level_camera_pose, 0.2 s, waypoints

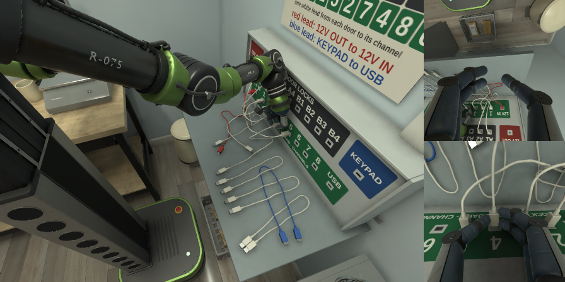R 220 560 547, 15 98 10, -39 -3 92, 11, tips 0 -14 145, 12 15 146, -12 13 147. L -225 492 649, 38 93 4, -10 0 99, 24, tips 0 21 145, 12 -20 147, -12 -20 146. Base. Camera 657, -4 76 64, 100 5 0
R555640387515598510461497592011t500500500i500500500m500500500 L444623412538593504490500599024t500500500i500500500m500500500 B500500500

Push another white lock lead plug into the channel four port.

R556640387516598510461497592000t500515493i500488495m500485494 L444623412538593504490500599023m500501500
